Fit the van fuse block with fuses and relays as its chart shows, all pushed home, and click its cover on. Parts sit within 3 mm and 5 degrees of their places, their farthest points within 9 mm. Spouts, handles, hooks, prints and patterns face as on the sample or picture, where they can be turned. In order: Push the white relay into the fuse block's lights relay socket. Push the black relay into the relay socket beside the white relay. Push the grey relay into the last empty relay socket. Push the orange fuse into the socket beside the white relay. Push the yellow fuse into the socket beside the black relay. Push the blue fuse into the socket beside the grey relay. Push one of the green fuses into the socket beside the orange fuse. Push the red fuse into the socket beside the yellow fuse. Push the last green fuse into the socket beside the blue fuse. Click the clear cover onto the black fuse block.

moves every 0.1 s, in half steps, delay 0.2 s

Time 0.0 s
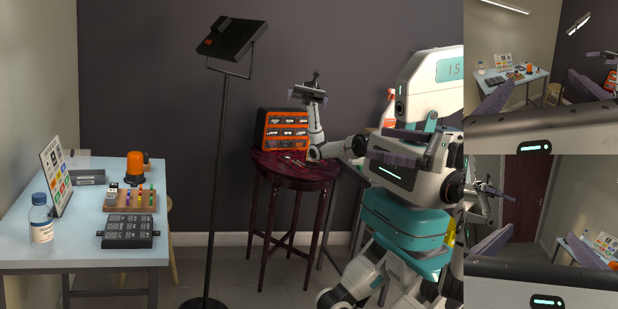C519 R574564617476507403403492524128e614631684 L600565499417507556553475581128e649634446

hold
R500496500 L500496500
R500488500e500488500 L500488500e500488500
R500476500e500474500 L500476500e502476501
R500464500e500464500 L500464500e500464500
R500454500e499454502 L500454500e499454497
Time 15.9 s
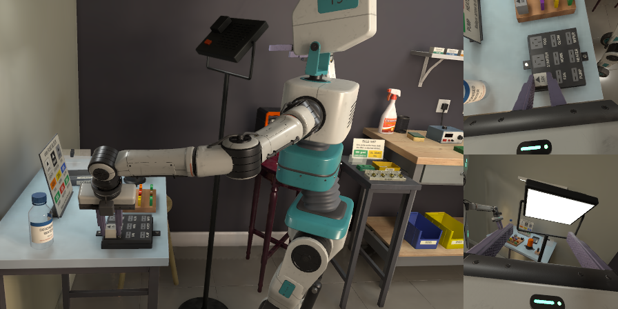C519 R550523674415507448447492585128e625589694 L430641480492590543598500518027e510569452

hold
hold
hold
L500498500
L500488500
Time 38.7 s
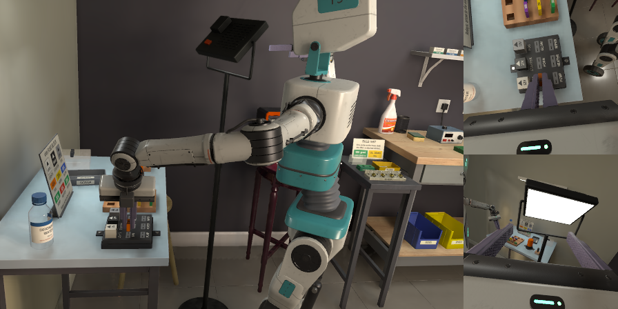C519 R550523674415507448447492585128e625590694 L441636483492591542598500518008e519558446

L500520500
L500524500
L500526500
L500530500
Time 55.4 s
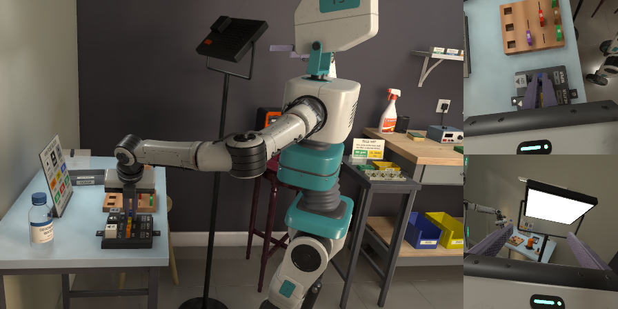C519 R551523674415507448447492585128e625590694 L437641506492590542598501518008e511568451

hold
hold
hold
L500500500500500500500
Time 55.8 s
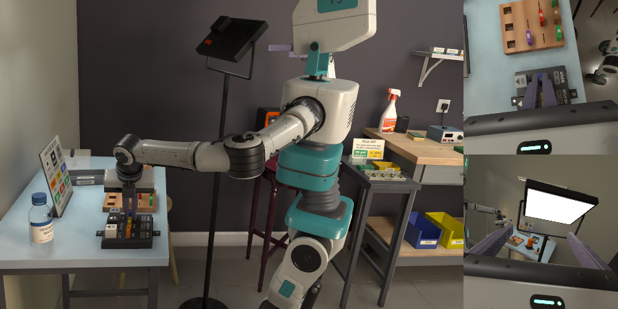C519 R550523674415507448447492585128e625589694 L437641506492590542598500518008e511568451

hold
hold
hold
L500500500500500500512
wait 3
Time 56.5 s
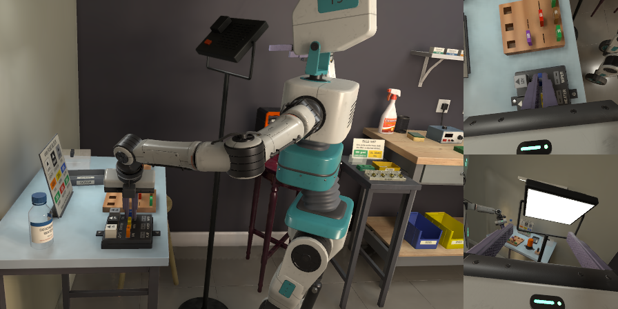C519 R550523674415507448447492585128e625589694 L437641506492591542598500518008e511568451

hold
hold
hold
L500490500
L502476501
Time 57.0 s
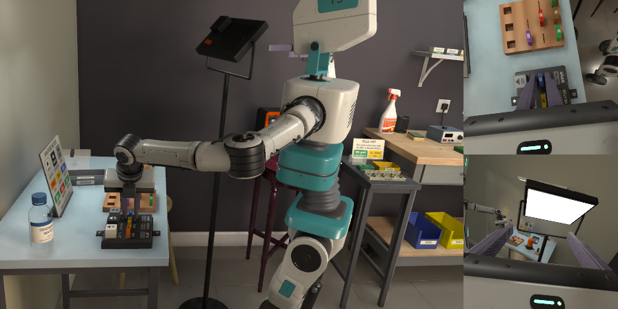C519 R550523674415507448447492585128e625590694 L437641506492591542598500518020e511568451

L504456506
L504440515
L512452542498500499500
L523478573
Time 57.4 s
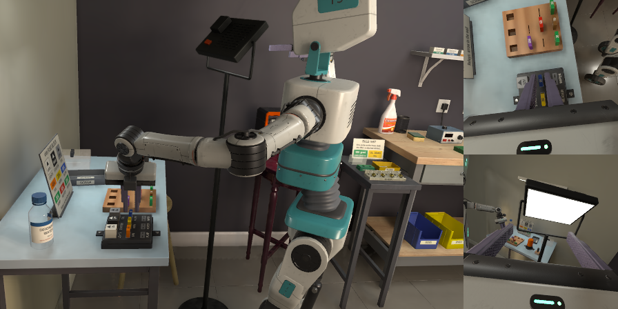C519 R550523674415507448447492585128e625590694 L437632507492591542598500518020e512566450

L528494591498500499500
L529500593
L526510581498500499500
L521522566
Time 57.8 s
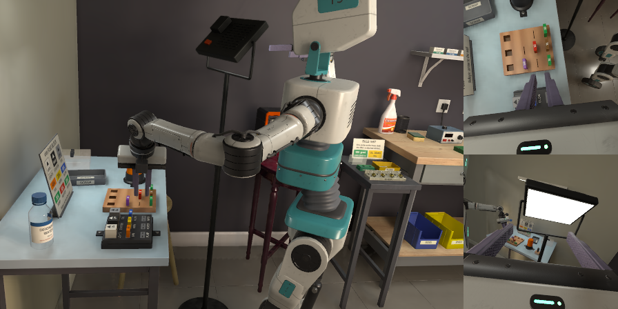C519 R550523674415507448447492585128e625590694 L443629525492591540598500518020e509569453

L513528541
L506528516
L501518503
hold
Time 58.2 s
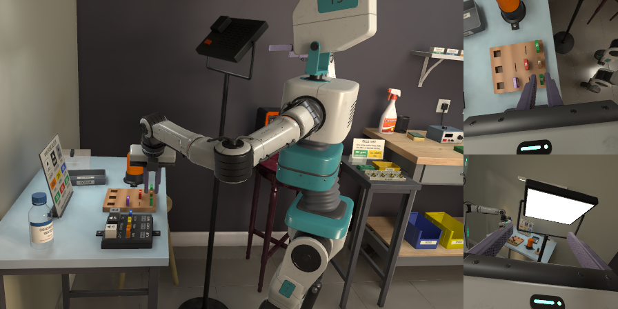C519 R550523674415507448447492585128e625590694 L446634534492592539598500518020e506573456

hold
hold
L500514500
L498528499
L500532500
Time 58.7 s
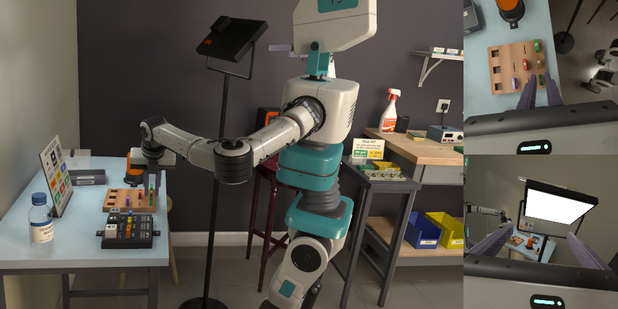C519 R550523674415507448447492585128e625590694 L446635534492592540598500518020e506574456

L500526500
L500518500
L500510500
hold
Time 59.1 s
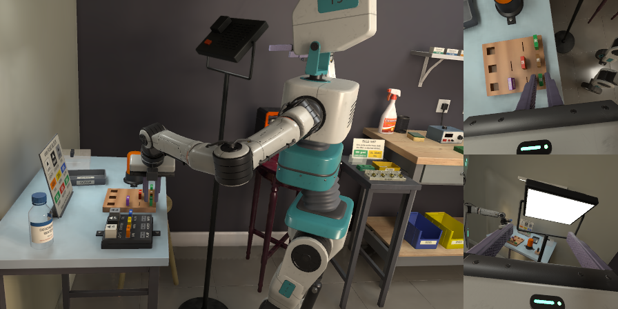C519 R550523674415507448447492585128e625590694 L446642534493592540598500518020e506575456

hold
L500500500500500500480
hold
hold
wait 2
